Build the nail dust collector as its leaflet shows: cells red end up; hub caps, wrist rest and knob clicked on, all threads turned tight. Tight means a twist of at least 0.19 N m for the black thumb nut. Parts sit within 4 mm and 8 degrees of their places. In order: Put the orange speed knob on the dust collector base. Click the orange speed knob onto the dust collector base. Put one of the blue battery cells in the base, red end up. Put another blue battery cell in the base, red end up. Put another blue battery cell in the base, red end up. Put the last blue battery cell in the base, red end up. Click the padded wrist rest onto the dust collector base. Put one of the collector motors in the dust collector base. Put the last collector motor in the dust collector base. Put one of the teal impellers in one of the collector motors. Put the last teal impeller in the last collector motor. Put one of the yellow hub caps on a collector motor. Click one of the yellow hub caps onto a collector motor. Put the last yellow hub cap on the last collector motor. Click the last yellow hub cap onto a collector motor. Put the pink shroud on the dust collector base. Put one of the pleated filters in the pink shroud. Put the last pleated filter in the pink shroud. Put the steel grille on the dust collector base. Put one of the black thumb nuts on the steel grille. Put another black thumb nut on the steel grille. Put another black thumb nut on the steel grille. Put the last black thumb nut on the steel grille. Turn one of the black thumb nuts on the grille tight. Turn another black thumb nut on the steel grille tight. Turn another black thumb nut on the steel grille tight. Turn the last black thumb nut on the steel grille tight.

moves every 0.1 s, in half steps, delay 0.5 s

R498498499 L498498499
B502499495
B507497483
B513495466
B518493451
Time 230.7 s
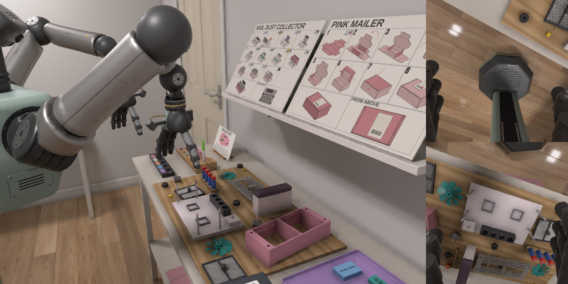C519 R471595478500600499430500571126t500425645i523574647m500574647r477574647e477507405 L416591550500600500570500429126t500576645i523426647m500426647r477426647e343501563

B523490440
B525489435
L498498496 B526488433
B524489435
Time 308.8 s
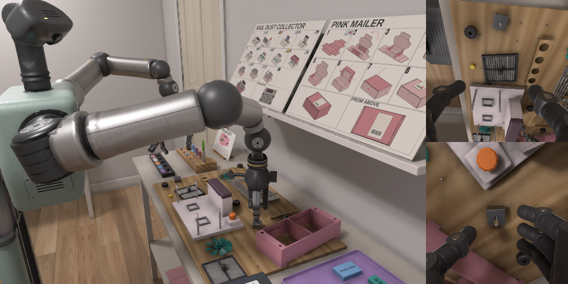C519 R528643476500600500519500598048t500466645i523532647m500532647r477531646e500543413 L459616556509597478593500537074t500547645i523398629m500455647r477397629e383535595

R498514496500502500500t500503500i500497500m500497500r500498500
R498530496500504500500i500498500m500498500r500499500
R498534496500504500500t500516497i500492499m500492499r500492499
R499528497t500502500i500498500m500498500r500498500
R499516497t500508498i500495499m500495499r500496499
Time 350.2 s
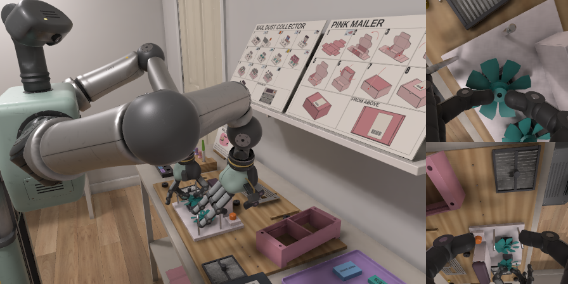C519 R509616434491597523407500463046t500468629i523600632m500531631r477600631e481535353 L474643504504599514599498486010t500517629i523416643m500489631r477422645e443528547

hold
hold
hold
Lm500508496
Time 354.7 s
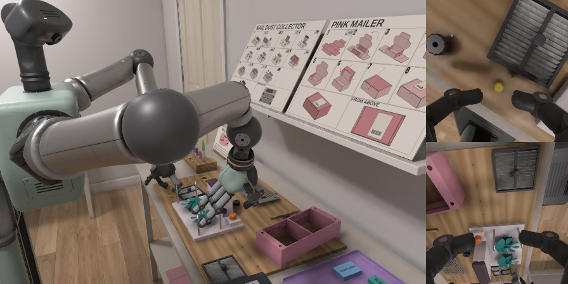C519 R509616434491597523407500463046t500468629i523600632m500531631r477600631e481535353 L452649532511597522579505438030t500525629i523400631m500477631r477397629e429533571

L497522501t500500499i500501500m500502500r500500501
L497520501t500498499i500502501m500504499r500501501
L497514501t500501500i500498498m500500501r500499499
Lt500499501
L497500501i500493494
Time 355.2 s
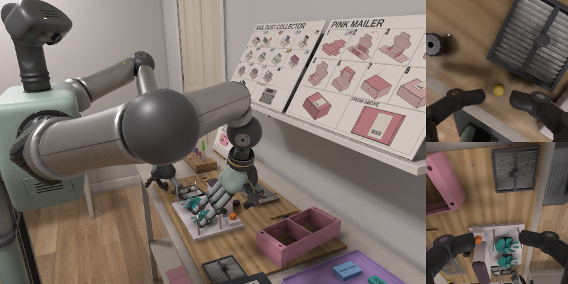C519 R509616434491597523407500463046t500468629i523600632m500531631r477600631e481535353 L452652532511597522579505439023t500522628i523398630m500481629r477399630e430537571

L497500501500502500500t500500502i500496496
Li500496497m500499500
Li500499499m500501500
Lt500497501m500504500
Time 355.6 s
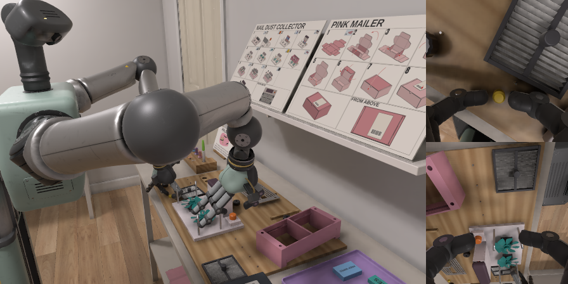C519 R509616434491597523407500463046t500468629i523600632m500531631r477600631e481535353 L452656532511597522579505438020t500521627i523402633m500483630r477398630e431539571

Lt500496501m500505500
Lm500505500
Lt500496500m500505500
Lt500496500m500505500
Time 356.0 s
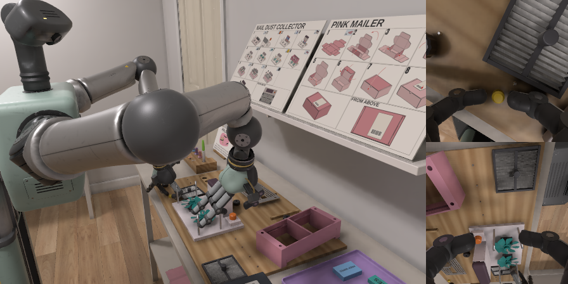C519 R509616434491597523407500463046t500468629i523600632m500531631r477600631e481535353 L452656532511597522578505438021t500520628i523398629m500482631r477399630e431539571

Lm500505500
Lt500501500m500502499r500499499
Lt500499499i500504503m500504497r500501501
Li500506505m500504496r500505504
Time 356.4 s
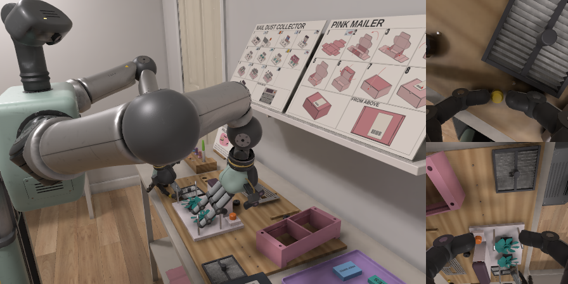C519 R509616434491597523407500463046t500468629i523600632m500531631r477600631e481535353 L452656532511597522578505438014t500518629i523397629m500486631r477399630e431539571

Lt500496499i500506505m500505497r500506505
Li500506505r500507505
Li500506505m500504499r500506505
L496488502i500507505r500506504
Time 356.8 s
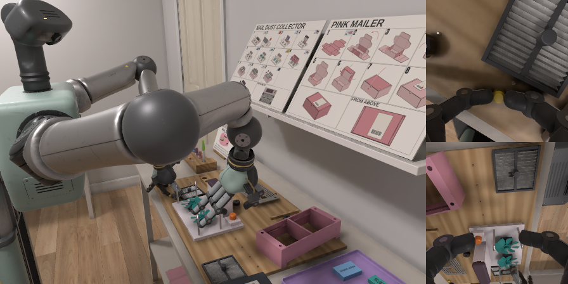C519 R509616434491597523407500463046t500468629i523600632m500531631r477600631e481535353 L452656532511597522578505438011t500517629i523397629m500489631r477399631e431539571

L496470502t500497499i500507504r500506504
L497454501i500503502r500503502
L498444499t500498499i500502501m500503499r500502501
L497442498r500500499
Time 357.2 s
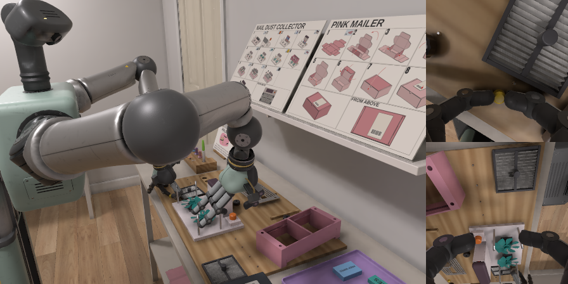C519 R509616434491597523407500463046t500468629i523600632m500531631r477600631e481535353 L452656532511597522578505438009t500517628i523404635m500490630r477406636e431539571

L498444499500498500500i500501500r500499499
L500446496500496500500i500499499e484458493
L507446488500494500500
L514452473500490500500
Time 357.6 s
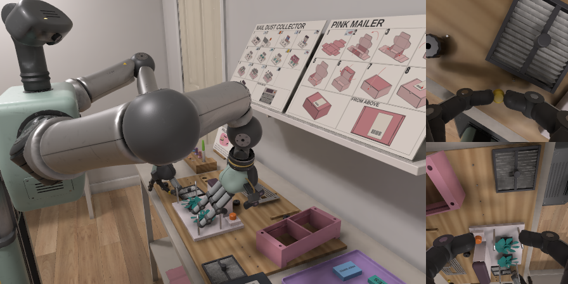C519 R509616434491597523407500463046t500468629i523600632m500531631r477600631e481535353 L452649532511597522578505438009t500516629i523411639m500489630r477411640e427533572

L523462458500482500500
L538476436500472500500e547478428
L555490412500462500500e565476394
L563496393500456500500e571492384
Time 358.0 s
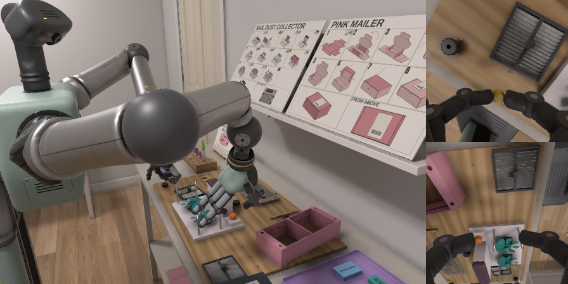C519 R509616434491597523407500463046t500468629i523600632m500531631r477600631e481535353 L452637532511597522579505439010t500516629i523411639m500489631r477410639e424524571

L566498388498452499500e567514387
L564500389498452499500m500504498e553512383
L564500392498452499500i500501501r500501501e542512378
L556500405498458499500t500497499i500502501m500506498r500503502e534522397
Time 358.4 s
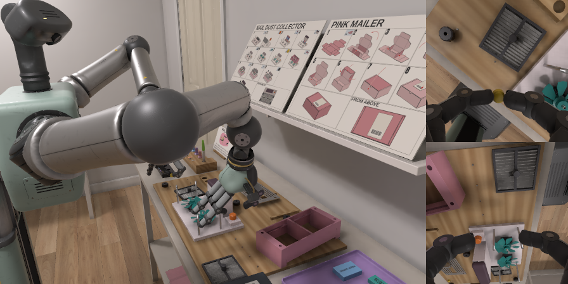C519 R509616434491597523407500463046t500468629i523600632m500531631r477600631e481535353 L459630521507597524588505453010t500516629i523411639m500489631r477410639e433518556

L544506426498468499500i500504503m500506497r500504503
L530516450498478499500i500505503
L516530472499486497500i500503502m500504498r500502501
L506538490i500499499m500503499r500498499
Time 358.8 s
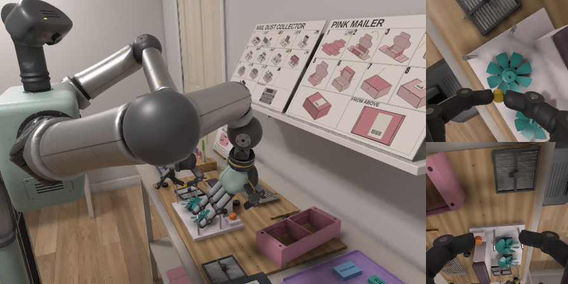C519 R509616434491597523407500463046t500468629i523600632m500531631r477600631e481535353 L474630496498597525599506487010t500516629i523411639m500489631r477410639e445520529

L501538498t500497499i500496498r500497498
L497528501500500500500i500496497
L497512501i500497498m500504498r500497497
hold
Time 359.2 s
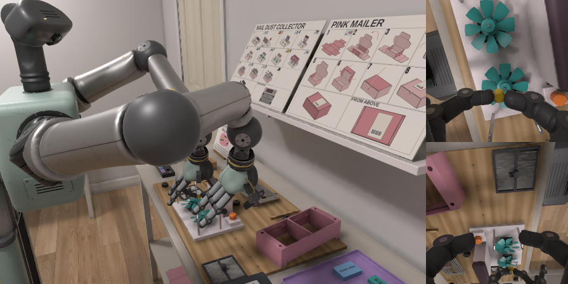C519 R509616434491597523407500463046t500468629i523600632m500531631r477600631e481535353 L483633482492597523599506510009t500516629i523414641m500490631r477413641e450527517

Li500498499r500499499
hold
hold
hold
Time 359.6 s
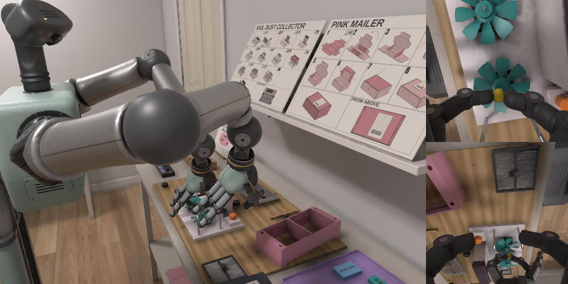C519 R509616434491597523407500463046t500468629i523600632m500531631r477600631e481535353 L483640481492597523599505512009t500516629i523412640m500489631r477411640e452531516

L499500502500500496500
L499502502501500494500
L497502501501500494500
L499504502503500495500
L499504502504500493500
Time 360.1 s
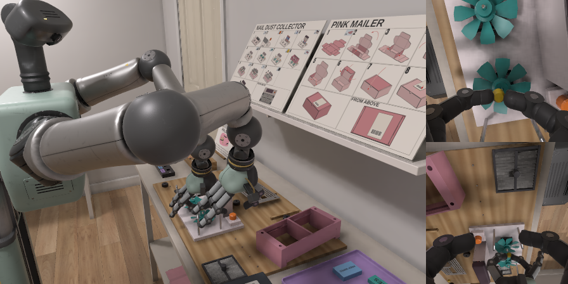C519 R509616434491597523407500463046t500468629i523600632m500531631r477600631e481535353 L484640481492597523599505511009t500516629i523409638m500489631r477410638e452531516

L499504502501500494500
L499504502500500496500
L497504501
L497504501
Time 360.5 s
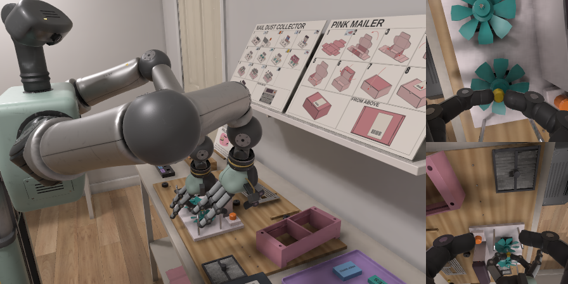C519 R509616434491597523407500463046t500468629i523600632m500531631r477600631e481535353 L484641481496597524599501511009t500516629i523409638m500489631r477410638e452531516

L497504501
L497506501
L497506501
L497504501
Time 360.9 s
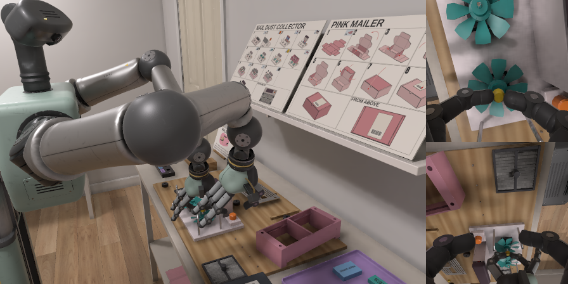C519 R509616434491597523407500463046t500468629i523600632m500531631r477600631e481535353 L484642481499597526599498512009t500516629i523409638m500489631r477410638e452532515

hold
hold
Lt500498499m500503499
Lt500499500m500501500
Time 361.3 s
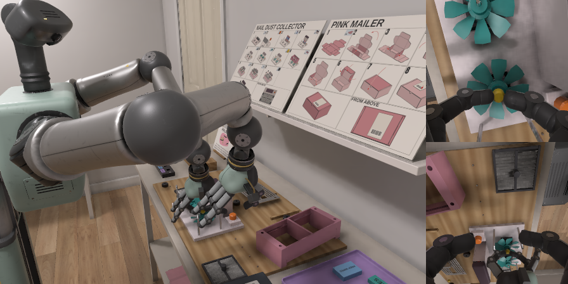C519 R509616434491597523407500463046t500468629i523600632m500531631r477600631e481535353 L484643481499597526599498511009t500516629i523409638m500489631r477410638e452533515

Lt500501500m500499500
hold
Lt500501500m500499500
Lt500502500m500499500
Lt500504500m500496500
Lt500504500
Lt500502500i500498499r500498499
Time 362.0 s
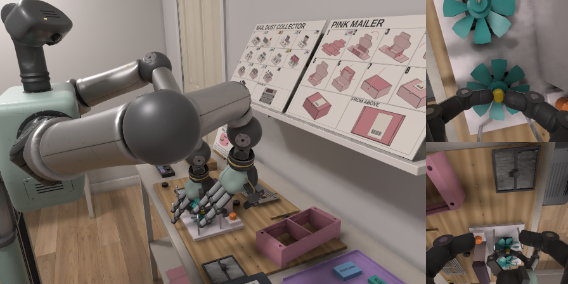C519 R509616434491597523407500463046t500468629i523600632m500531631r477600631e481535353 L484644481499597526599498512012t500517629i523409638m500488631r477410638e452533515

Lt500499500i500493495m500498500r500493495
L497496501i500491493r500491493
L497488501496500500500t500498500i500492493r500491493
L497480501491500499500i500494495
L498484503487500499500i500496497r500496497
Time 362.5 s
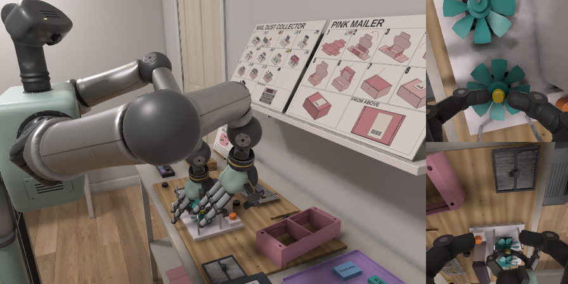C519 R509616434491597523407500463046t500468629i523600632m500531631r477600631e481535353 L484644481499597526599498512018t500521629i523409638m500485631r477409638e452533515

L498492503481500500500m500500499r500498498
L496494502477500500500i500499499
L496494502478500498500
L497496501482500499500
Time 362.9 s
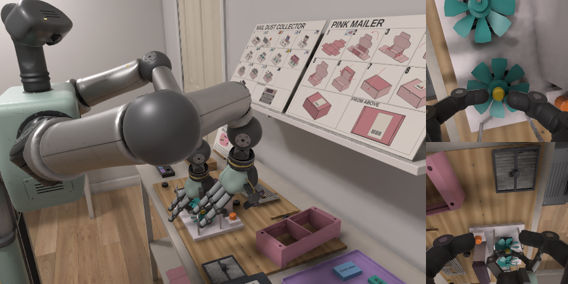C519 R509616434491597523407500463046t500468629i523600632m500531631r477600631e481535353 L484642481500597523599498512018t500519629i523400631m500484631r477400631e452531518

L496496500484500500500i500498498
hold
L497498501496500500500
hold
